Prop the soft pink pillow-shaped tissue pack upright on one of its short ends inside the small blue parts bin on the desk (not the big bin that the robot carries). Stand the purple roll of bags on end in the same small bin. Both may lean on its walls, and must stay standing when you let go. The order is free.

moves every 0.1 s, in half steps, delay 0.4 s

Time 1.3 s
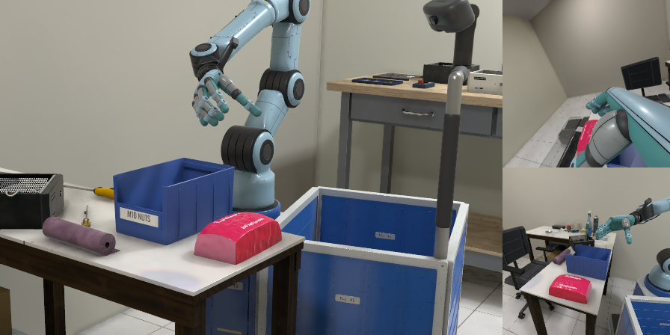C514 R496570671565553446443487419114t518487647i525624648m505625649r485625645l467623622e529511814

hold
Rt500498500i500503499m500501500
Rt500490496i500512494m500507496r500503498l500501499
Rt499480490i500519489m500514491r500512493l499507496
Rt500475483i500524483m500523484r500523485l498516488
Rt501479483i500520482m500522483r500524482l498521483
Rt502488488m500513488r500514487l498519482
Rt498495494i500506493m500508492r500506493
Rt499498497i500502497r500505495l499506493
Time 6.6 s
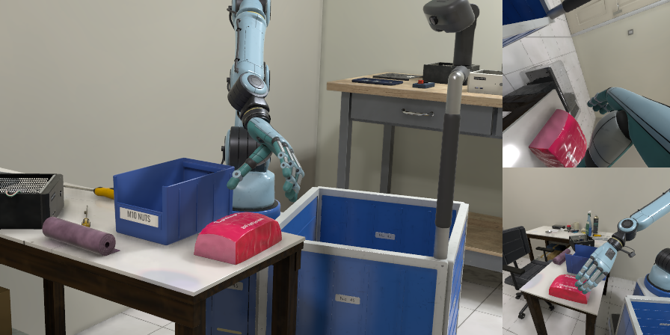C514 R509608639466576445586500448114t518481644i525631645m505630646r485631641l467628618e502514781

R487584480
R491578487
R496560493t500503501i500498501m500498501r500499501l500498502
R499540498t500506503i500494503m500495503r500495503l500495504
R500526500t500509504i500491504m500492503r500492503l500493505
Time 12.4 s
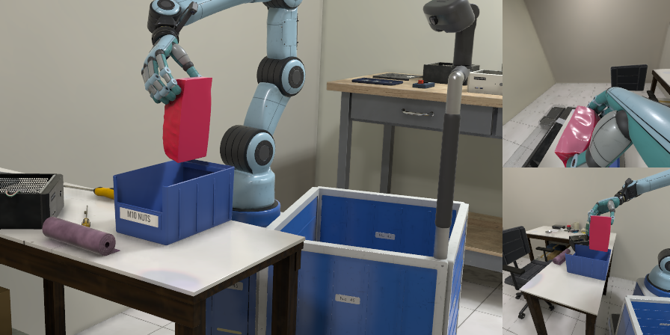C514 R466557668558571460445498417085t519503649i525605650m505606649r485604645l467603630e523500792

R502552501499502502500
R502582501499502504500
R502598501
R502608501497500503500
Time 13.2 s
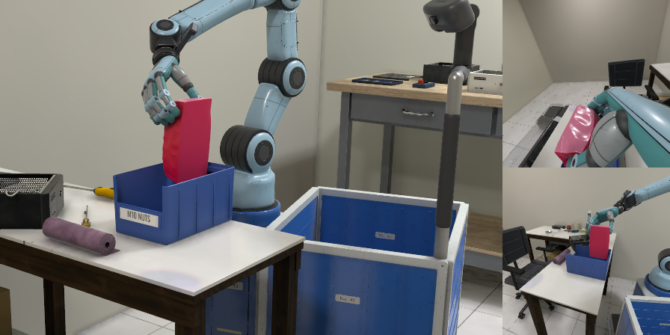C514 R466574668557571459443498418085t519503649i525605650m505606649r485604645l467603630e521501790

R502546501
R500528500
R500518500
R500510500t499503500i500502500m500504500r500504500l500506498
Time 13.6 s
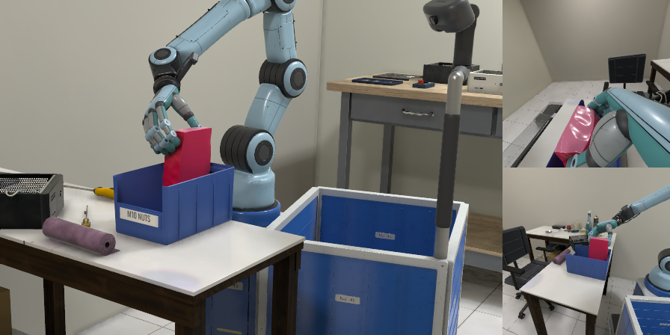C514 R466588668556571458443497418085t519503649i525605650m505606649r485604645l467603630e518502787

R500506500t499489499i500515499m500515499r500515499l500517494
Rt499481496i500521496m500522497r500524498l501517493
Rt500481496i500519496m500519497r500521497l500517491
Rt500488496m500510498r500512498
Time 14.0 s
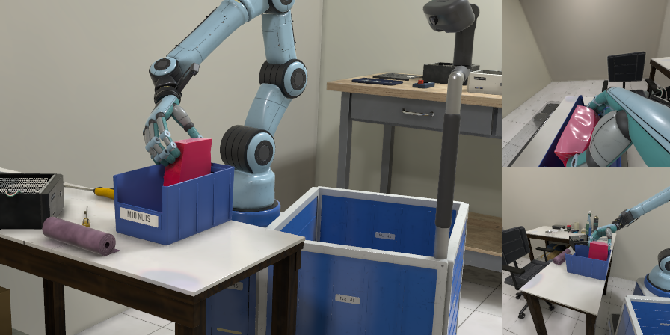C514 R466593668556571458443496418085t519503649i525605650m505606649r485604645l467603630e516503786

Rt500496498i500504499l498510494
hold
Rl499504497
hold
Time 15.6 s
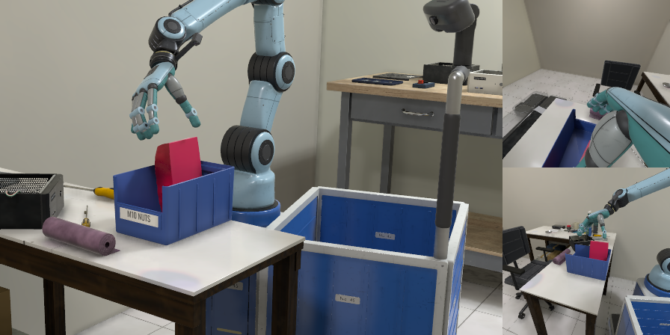C514 R459577656538588472442498418114t518482645i525628647m505628647r485628643l467623622e512497785

R448546398529502541500t500506500i500492500m500490500r500490500l500499501
R448558400529502541500t500507500i500490500m500495500r500495500l500497501
R449570402529502541500t500509500i500495500m500495500r500495500l500493503
R452582407529502539500t500504500i500496500m500496500
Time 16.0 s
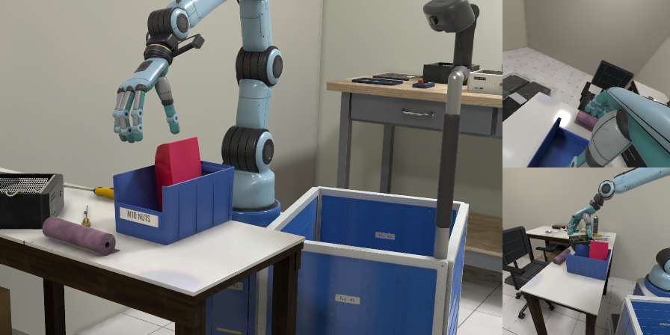C514 R450578640516598488442500419101t518495649i525615649m505615649r485615645l467612627e502493771

R455594412529502541500t500503500l500497501
R459606419529502541500m500499500
R464606431527502538500t500505500i500497500m500499500
R473598445524502533500t500501500i500499500
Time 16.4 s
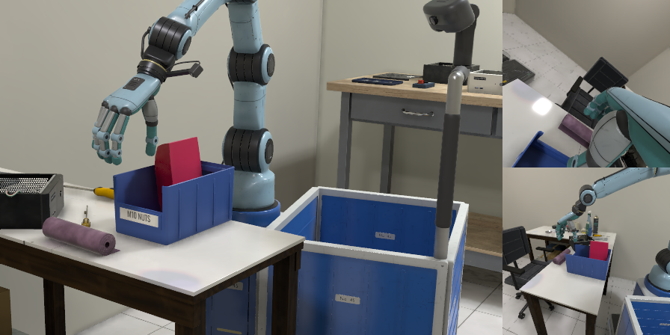C514 R440587624493600505441500419083t518505648i525605649m505606649r485606645l467608629e493496749

R480578464518502525500i500499500
R489554480512500518500t500500499i500501500
R493530494
R498512499503500505500t500501500
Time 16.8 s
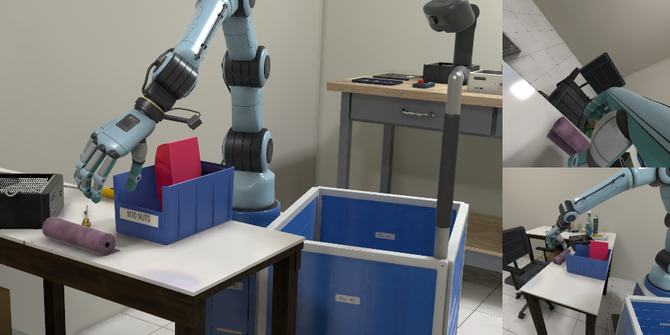C514 R432604611472593522440500420078t518507648i525603649m505604649r485605645l467607630e489505724

hold
hold
hold
hold
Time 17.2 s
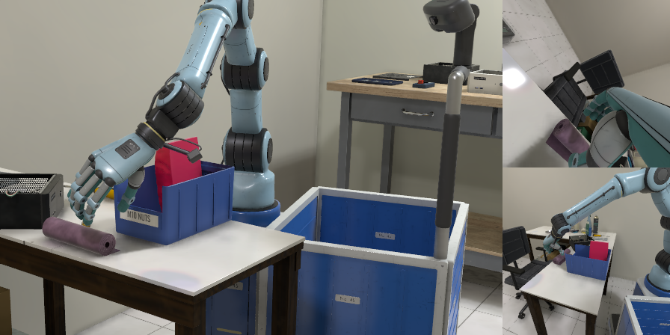C514 R430612607463589528440500420077t518508648i525603649m505603649r485605645l467607630e488511713

R488540505
R480576507
R477590508
R486568505t500501500i500498500m500498500r500498500l500497500
R493542504t500505500i500495500m500495500r500495500l500493500
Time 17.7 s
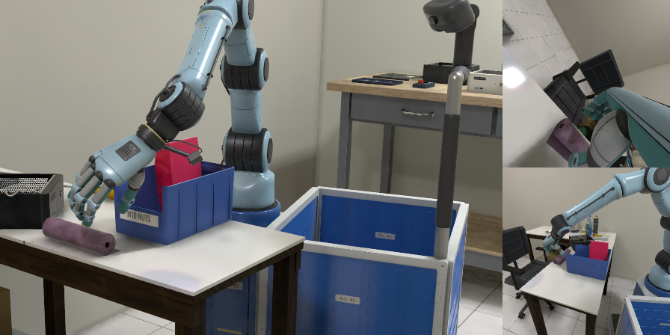C514 R430613607462588528439500421077t518508648i525603649m505603649r485605645l467607630e488512712

R498526501t500508500i500491500m500492500r500491500l500491500
R499514502t500510500i500490500m500490500r500490500l500490500
Rt500511500i500489500m500489500r500489500l500490500
Rt500510500i500489500m500489500r500489500l500489500
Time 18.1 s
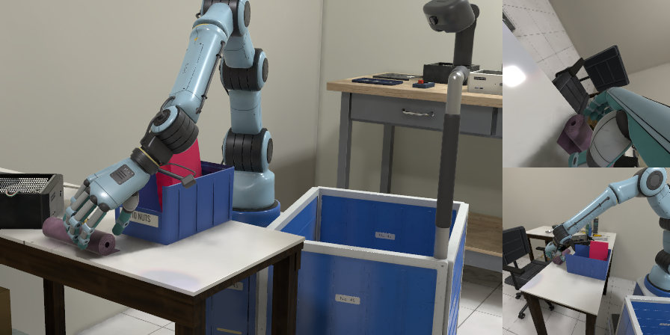C514 R427626608462588529439500421076t518508648i525602649m505602649r485604645l467604630e486516708

Rt500510500i500489500m500489500r500489500l500489500
Rt500510500i500489500m500489500r500489500l500489500
Rt500499500i500499500m500500499r500494500l500497500
Rt501513497i500495498m500499498r500498500
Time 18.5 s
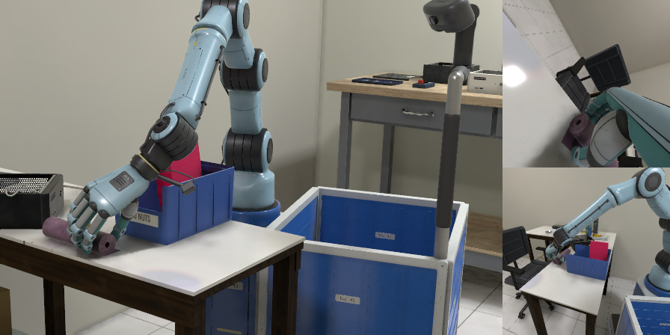C514 R427628608462588529439500421052t518520648i525590649m505590649r485591645l467591630e486517707

Rt502527493i500490497m500496498
R500488500t503534490i500485496m500492498r500496499
R500464500499500498500t502531491i499483496
R502428501497500495500t502532491i499480495m500488497r501494498l500497500
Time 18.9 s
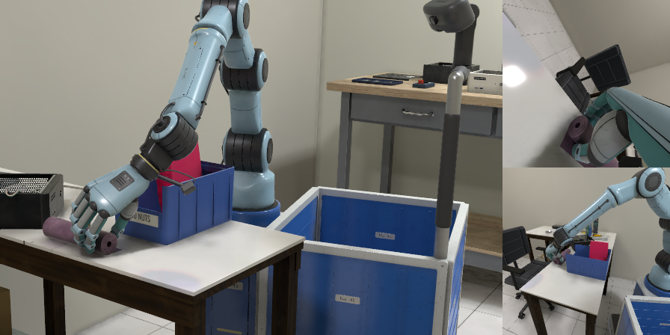C514 R427628608462588529439500421043t518523649i525584650m505584649r485580645l467581630e486517707

R503394503496498491500
R504368507494494484500r501496499
R505356512490492475500t501532490r500498500
R508354517488490466500
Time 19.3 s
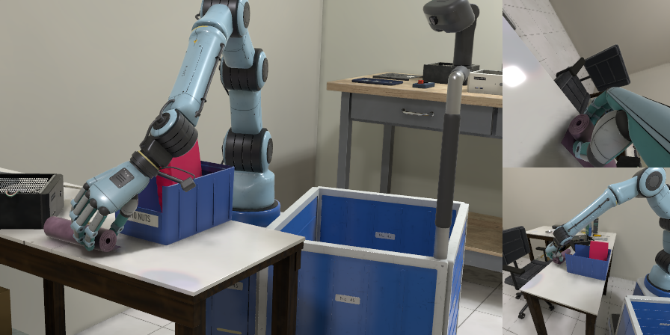C514 R427625608463588528439500420040t519527648i525585649m505585649r485580645l467583630e486516708

R511356521485488461500
R516360525484486459500
R519368530482486458500
R522380533483486456500
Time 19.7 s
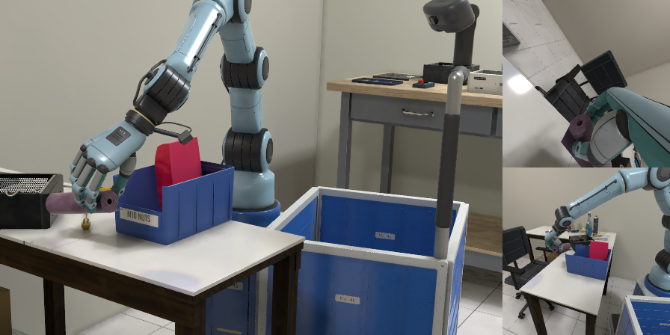C514 R428604610472593523442503419039t520527648i525584649m504585650r485578644l467580630e487508718

R526392536483486456500
R528406536483484454500t499532490r500497499
R529418539483484454500
R531430541483486454500
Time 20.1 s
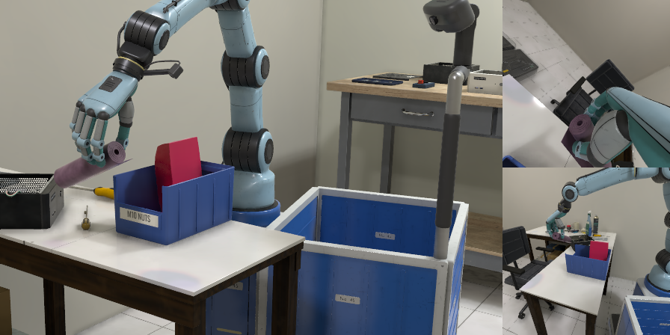C514 R432582614494599513450508414039t520527648i525584649m504585650r485578644l467580630e486500732

R531440541483486454500
R533452542483486454500
R531464541483486454500
R533472542483486456500
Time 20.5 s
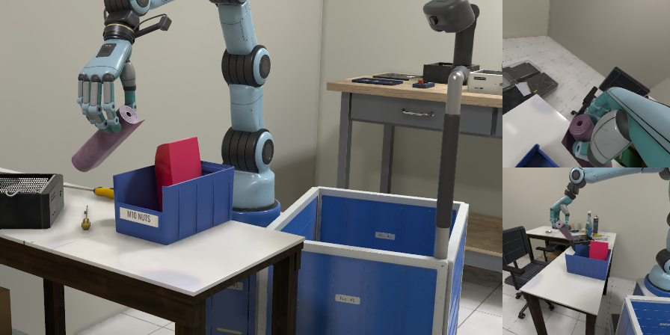C514 R437566620519598504461511409039t519527648i525584649m504585650r485578644l467580630e486497741

R531482541483486456500
R529492539483486454500
R528498536483486454500
R526508534483484454500m501488496
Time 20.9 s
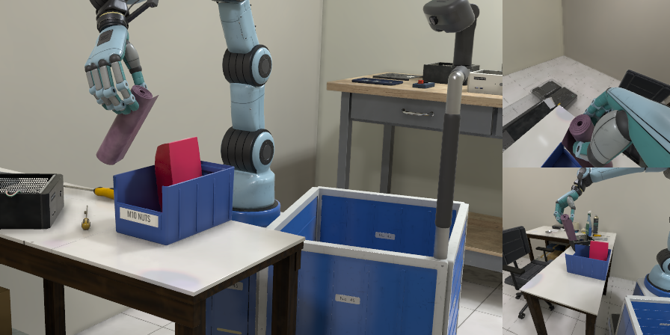C514 R445557627546589495473509404039t518527648i525584649m504585650r485578644l467580630e486495749

R525516531483484454500
R520522526484486457500
R515522521487488462500
R511520515491492471500
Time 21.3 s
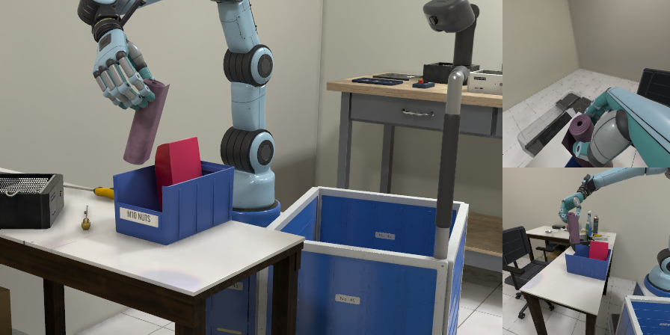C514 R450555633565575492482505402039t518527648i525584649m504585650r485578644l467580630e484495750

R506514510494494482500
R503508505497496489500
hold
hold
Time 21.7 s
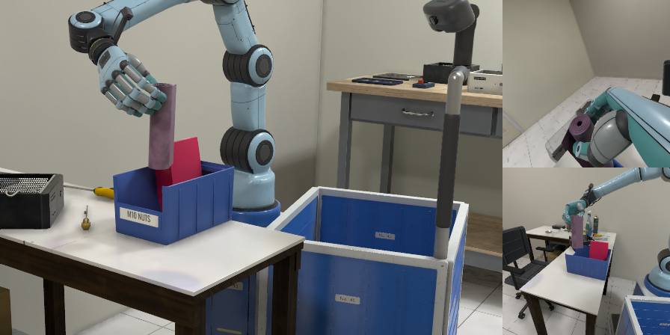C514 R455558637582557492490500400039t518527648i525584649m504585650r485578644l467580630e480497748

hold
R502526501501500502500
R502552501503500505500
R502582499502500507500
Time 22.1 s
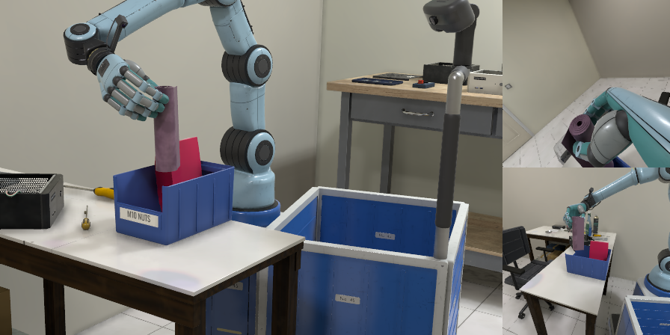C514 R455559638586551492492498400039t518527648i525584649m504585650r485578644l467580630e478499747

R502598499502500507500
R502606499502500507500
R502608501502500507500
R502596501t499532490r501498500
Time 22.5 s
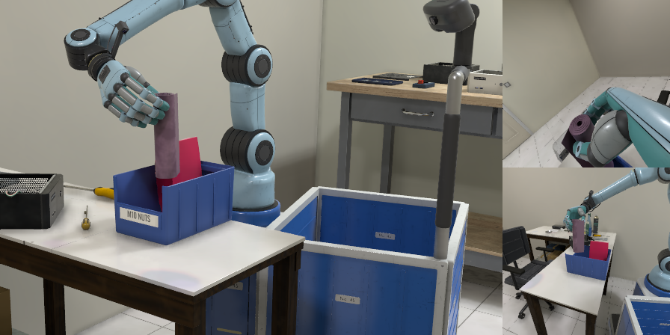C514 R455564638585553493492499400039t518527648i525584649m504585650r485578644l467580630e477499746

R502582501
R502560501501500502500
R500544500
R500526500
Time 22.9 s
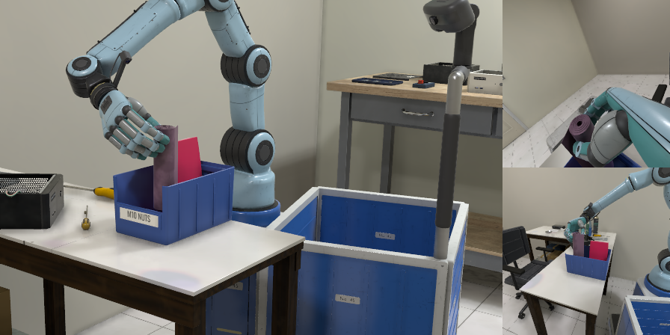C514 R456582638583556494493500400039t518527648i525584649m504585650r485578644l467580630e474502742

R500518500t500524494i500485497m501490497
R500510500t500508498i500495499m500497499r500499500
R500506500t500499500i500501500m500501500r500501500
Rl500501500
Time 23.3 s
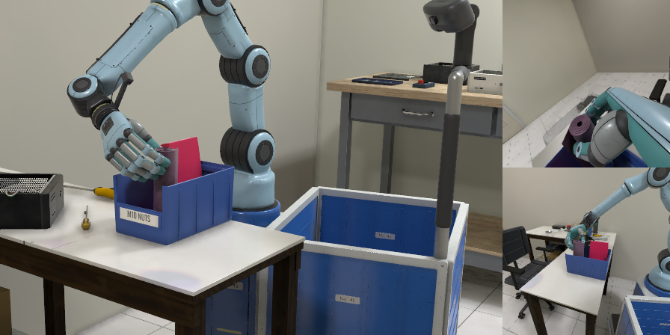C514 R456593638582557494493500400039t517527648i525584649m505585650r485579644l467580630e471505738

Ri500501500m500501500r500501500l500502500
R500500500t500501500i500501500m500501500r500501500
Rt500498500i500503500m500503500r500504500l500504500
Rt501494500i500507500m500506500r500510500l500509500
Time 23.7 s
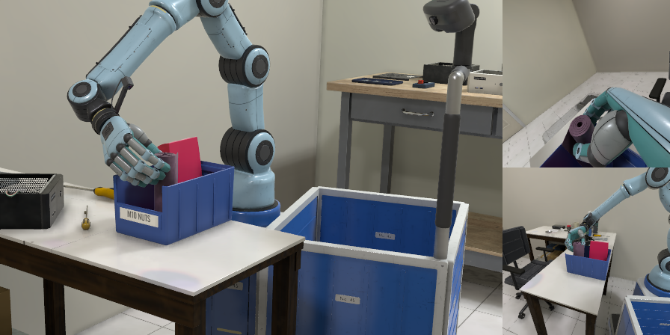C514 R456595638582557494493500400044t517524648i525586649m505586650r485580644l467580630e470505737

Rt501491500i500509500m500508500r500513500l501513500
Rt501491500i500510500m500509499r500514500l501513500
Rt500491500i500510500m500509499r500512500l500513500
Ri500506500
R500488500l500505500
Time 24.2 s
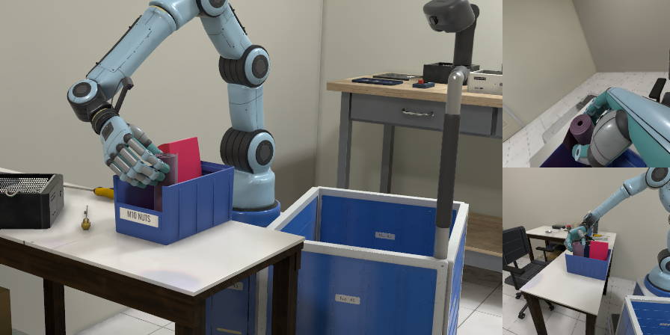C514 R456595638582557494493500400052t517521648i525591649m505591650r485587645l467587630e470505737

R498470501t500499500l500502500
R494438500
R485406502
R473384501
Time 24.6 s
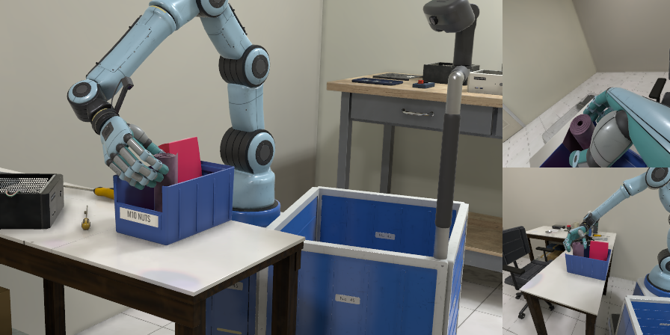C514 R456595638582557494493500400072t518511648i525601650m504601649r485601645l467603630e470505737

R460376504
R453388504
R451414506
R462444503
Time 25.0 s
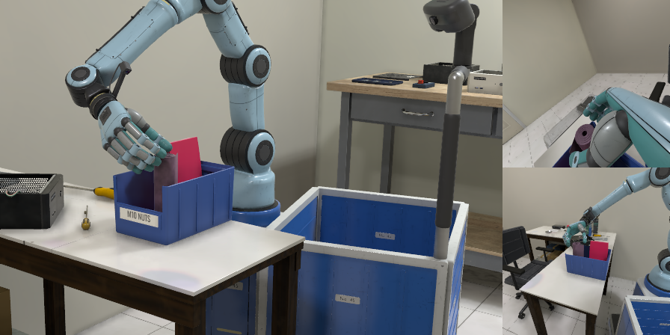C514 R454584638582557494493500400073t518510648i525601650m504601649r485601645l467604630e472503740

R477474502
hold
hold
hold
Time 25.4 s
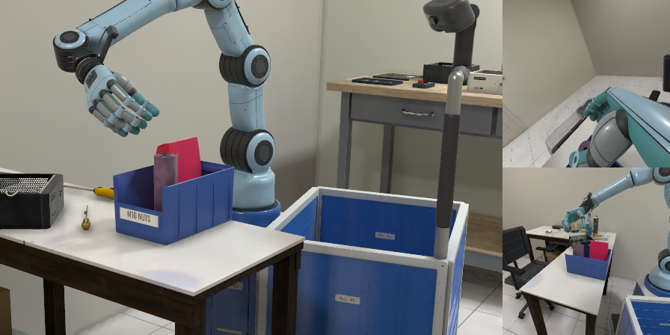C514 R446566638582557494493500400073t518510648i525601650m505601649r485601645l467604630e473501744

hold
hold
hold
hold
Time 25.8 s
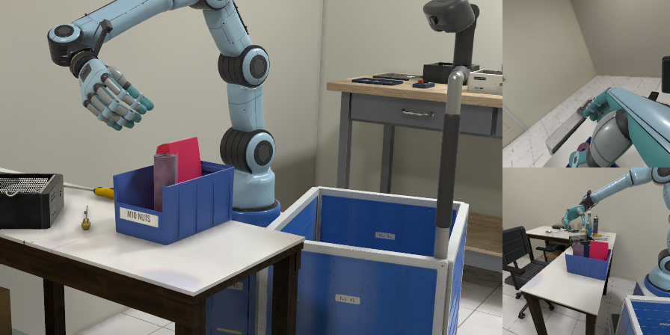C514 R444564639582557494493500400073t518510648i525601650m505601649r485601645l467604630e472501743

hold
hold
hold
hold
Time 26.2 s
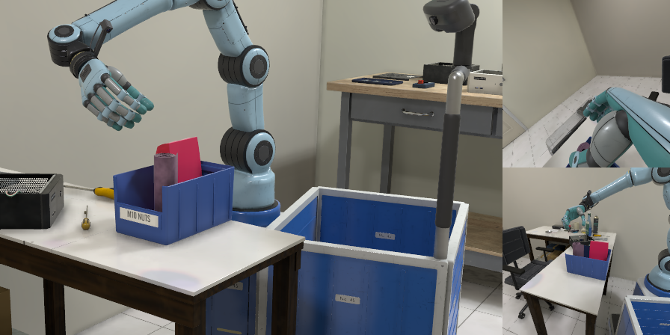C514 R444564639582557494493500400073t518510648i525601650m505601649r485601645l467604630e472501743

hold
hold
hold
hold
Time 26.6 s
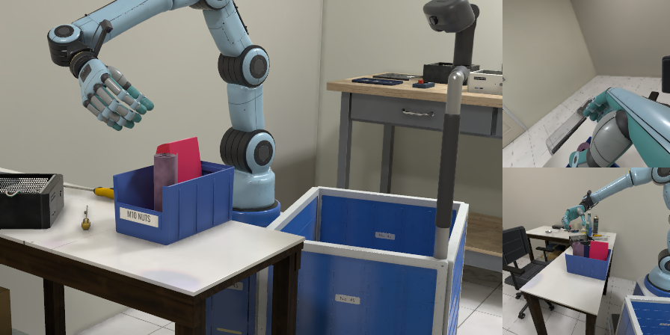C514 R444564639582557494493500400073t518510648i525601650m505601649r485601645l467604630e472501743

done
